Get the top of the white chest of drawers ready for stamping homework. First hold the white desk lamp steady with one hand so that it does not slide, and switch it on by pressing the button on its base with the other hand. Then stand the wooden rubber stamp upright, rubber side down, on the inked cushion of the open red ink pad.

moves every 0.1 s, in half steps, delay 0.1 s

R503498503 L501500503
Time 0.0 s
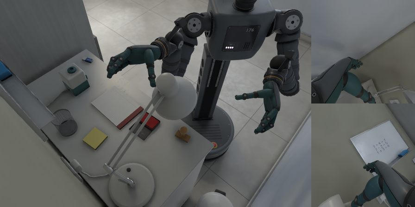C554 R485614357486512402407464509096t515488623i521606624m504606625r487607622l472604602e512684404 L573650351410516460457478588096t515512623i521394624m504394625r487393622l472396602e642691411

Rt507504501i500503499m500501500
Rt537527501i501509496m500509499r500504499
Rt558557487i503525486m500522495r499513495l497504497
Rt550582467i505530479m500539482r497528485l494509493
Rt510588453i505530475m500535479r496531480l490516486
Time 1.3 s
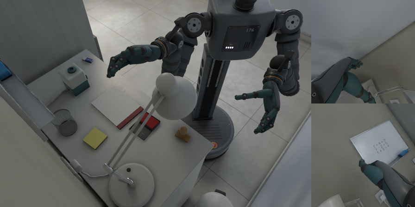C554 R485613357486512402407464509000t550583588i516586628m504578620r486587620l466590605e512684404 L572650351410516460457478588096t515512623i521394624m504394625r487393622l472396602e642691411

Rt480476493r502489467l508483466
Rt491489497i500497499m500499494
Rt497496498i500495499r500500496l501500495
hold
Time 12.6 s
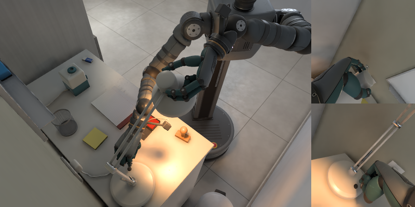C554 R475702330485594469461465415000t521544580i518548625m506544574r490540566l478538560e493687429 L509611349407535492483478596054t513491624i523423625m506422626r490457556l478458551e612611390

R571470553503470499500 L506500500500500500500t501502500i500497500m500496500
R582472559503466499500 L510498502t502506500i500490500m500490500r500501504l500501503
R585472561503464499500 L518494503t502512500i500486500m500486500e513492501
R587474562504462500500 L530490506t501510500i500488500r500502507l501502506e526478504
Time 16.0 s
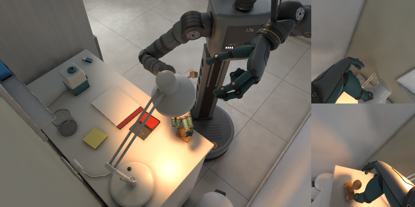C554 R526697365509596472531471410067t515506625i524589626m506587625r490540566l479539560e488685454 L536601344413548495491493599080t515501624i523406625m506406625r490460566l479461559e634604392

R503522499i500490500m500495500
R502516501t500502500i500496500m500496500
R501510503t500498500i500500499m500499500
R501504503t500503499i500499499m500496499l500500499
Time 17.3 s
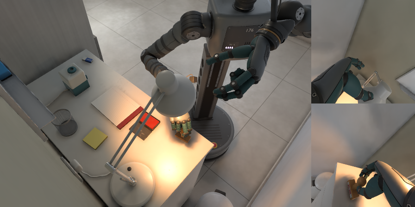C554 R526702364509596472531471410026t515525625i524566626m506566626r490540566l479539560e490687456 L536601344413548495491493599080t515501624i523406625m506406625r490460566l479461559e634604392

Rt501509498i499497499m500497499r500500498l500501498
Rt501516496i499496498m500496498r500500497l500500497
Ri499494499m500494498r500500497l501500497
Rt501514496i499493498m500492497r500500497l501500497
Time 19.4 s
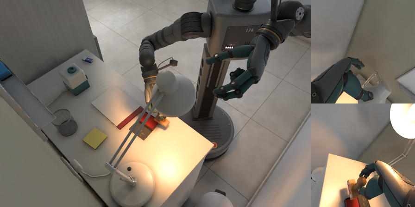C554 R501692379507596472522471407025t515526624i524565625m506565625r490542556l478542551e491681474 L536601344413548496491493599080t515501624i523406625m506406625r490460566l479461559e635604392

R456512529
R473512519
R485510511
R495506507
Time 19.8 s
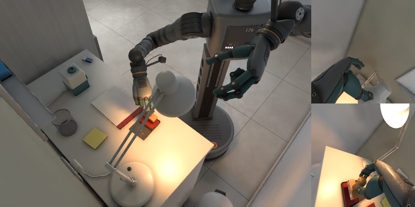C554 R490694386506596471519470406025t515526624i524565625m506565625r490542556l478542551e495681480 L536601344413548495491493599080t515501624i523406625m506406625r490460566l479461559e635604392

R498502504502502501500
hold
R504498502
hold
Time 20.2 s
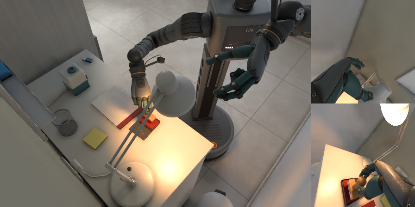C554 R489695386506596472518471406025t515526624i524565625m506565625r490542556l478542551e495681480 L536601344413548495491493599080t515501624i523406625m506406625r490460566l479461559e635604392

R502500501499498502500
R502502496499496502500
R502506494498494499500
R501510492498494499500
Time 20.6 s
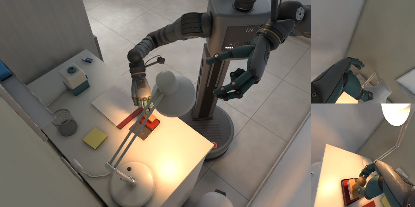C554 R489695386506596472520471406025t515526624i524565625m506565625r490542556l478542551e495681480 L536601344413548495491493599080t515501624i523406625m506406625r490460566l479461559e635604392

R500512494500496500500
R503512499
R501510503
R501508503
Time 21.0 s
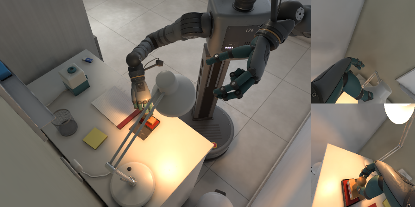C554 R489698384507596472523471407025t515526624i524565625m506565625r490542556l478542551e495682479 L536601344413548495491493599080t515501624i523406625m506406625r490460566l479461559e634604392

hold
hold
Rt502512498i499495499m500494498r500501500
Rt501504499i500498499m500498499
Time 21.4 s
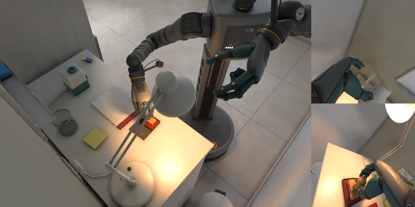C554 R489699384507596472523471407025t515526624i524565625m506565625r490542556l478542551e495682479 L536601344413548495491493599080t515501624i523406625m506406625r490460566l479461559e635604392

Rt500499500i500501500m500501500r500499500
Ri500501500r500499500
Rt499499500i500502500m500502500
Rt500498500i500502500m500502500
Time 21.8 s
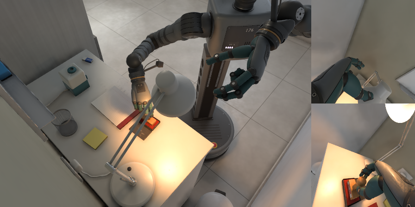C554 R489699384507596472523471407028t516524624i524567625m506567625r490542556l478542551e495682479 L536601344413548495491493599080t515501624i523406625m506406625r490460566l479461559e635604392

Rt500495500i500506500m500507500r500500501l500500501
Rt500492500i500509500m500510500r500500503l500498504
Rt500494500r500499503l500499503
Rr500499507l501498505
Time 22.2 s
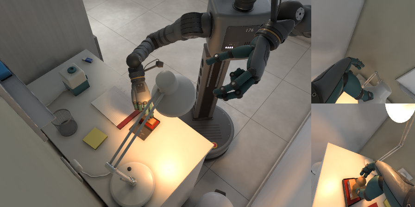C554 R489699384507596472523471407042t515518624i524574625m506575625r490541558l478541553e495682479 L536601344413548495491493599080t515501624i523406625m506406625r490460566l479461559e634604392

Rm500501500r500499505l501500503
Rr500500504l500500503
Rt500499500i500502500m500501500r500500502l500500502
R501492503t500496500i500505500m500504500r500500502
R501484503t500498500i500502500m500502500r500500502
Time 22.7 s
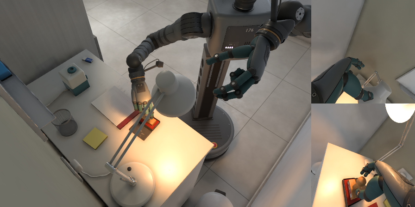C554 R489699384507596472523471407046t515516624i524577625m506578625r490540564l478540558e495682479 L536601344413548495491493599080t515501624i523406625m506406625r490460566l479461559e634604392

R502472505t500494500i500506500m500506500l501500501
R502458505t500498500i500501500m500502500
R501442509t500493500i500507500m500506500
R499428513t500498500i500501500m500501500l500499501
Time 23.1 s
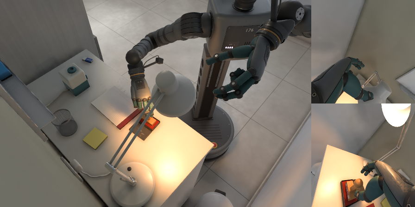C554 R489693385507596472523471407056t515511624i524582625m506583625r490540566l479540559e493680478 L536601344413548495491493599080t515501624i523406625m506406625r490460566l479461559e635604392

R500420515t500494500i500506500m500506500
R500420515t500490500i500510500m500510500
R499436513t500489500i500511500m500512500
R500458511m500508500
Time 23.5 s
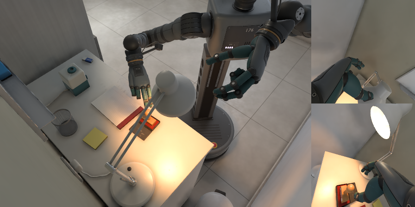C554 R489677388507596472523471407070t515505625i524589626m506589626r490540566l478539560e487675476 L536601344413548495491493599080t515501624i523406625m506406625r490460566l479461559e635604392

R500478506
hold
hold
hold
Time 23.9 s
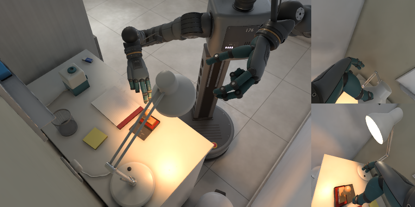C554 R488671389507596472523471407085t515497624i524596625m506597626r490540566l478539560e484674474 L536601344413548495491493599080t515501624i523406625m506406625r490460566l479461559e635604392

hold
hold
hold
hold
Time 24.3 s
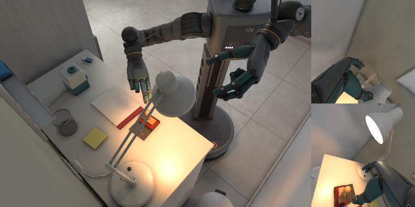C554 R488671389507596472523471407085t515497624i524596625m506597626r490540566l478539560e485674474 L536601344413548495491493599080t515501624i523406625m506406625r490460566l479461559e635604392

hold
hold
hold
hold
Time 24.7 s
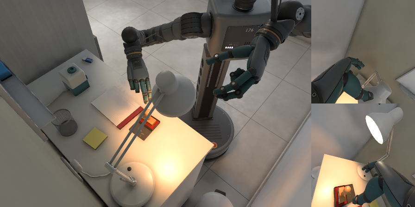C554 R488671389507596472523471407085t515497624i524596625m506597626r490540566l478539560e485674474 L536601344413548495491493599080t515501624i523406625m506406625r490460566l479461559e635604392

done
